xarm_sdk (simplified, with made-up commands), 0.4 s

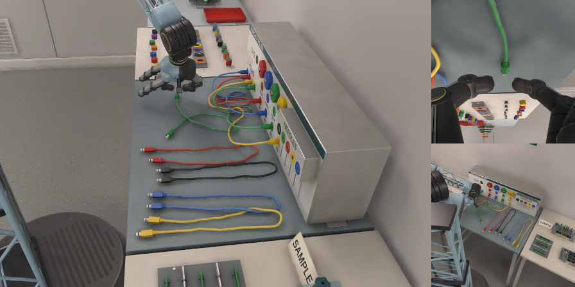R 571 6 898, 20 43 -88, -87 49 5, 26, tips 0 -25 158, 30 124 157, 0 24 160, -30 124 157. Camera 34 -1026 1566, 44 65 -62, 84 -54 3
arm.set_servo_cartesian([570.6, 5.7, 898.3, 177.0, 28.0, -120.8])
arm.set_gripper_position(144)
arm.move_thumb(0.0, -25.4, 157.8)
arm.move_index(30.3, 124.0, 157.3)
arm.move_middle(0.0, 23.7, 160.1)
arm.move_ring(-30.3, 124.3, 157.0)

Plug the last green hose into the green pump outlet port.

arm.set_servo_cartesian([570.8, 14.0, 857.7, 177.5, 23.7, -118.3])
arm.set_gripper_position(147)
arm.move_thumb(0.0, -26.4, 158.5)
arm.move_index(30.3, 124.4, 157.0)
arm.move_middle(0.0, 23.8, 160.0)
